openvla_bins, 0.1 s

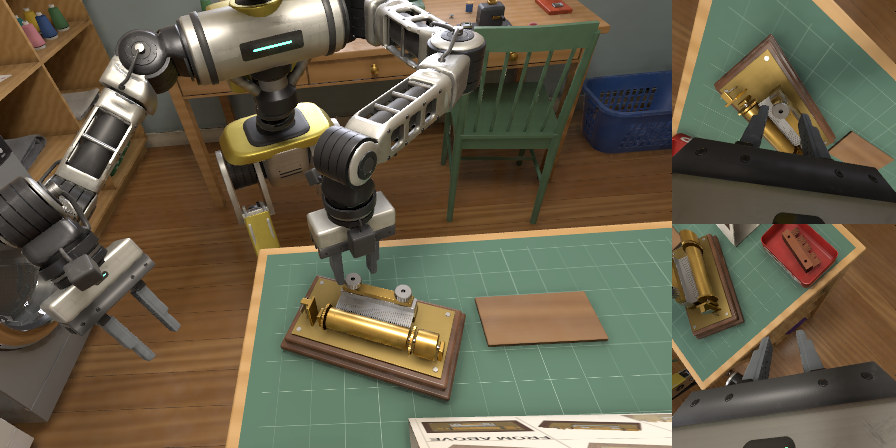R -228 144 534, 52 75 41, -48 65 -59, 35. L 30 70 639, 9 72 69, 93 -30 20, 43. Base. Camera 1413, -10 -71 -70

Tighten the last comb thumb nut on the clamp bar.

128 128 128 128 128 128 80 137 122 128 122 108 113 99 128 128 128
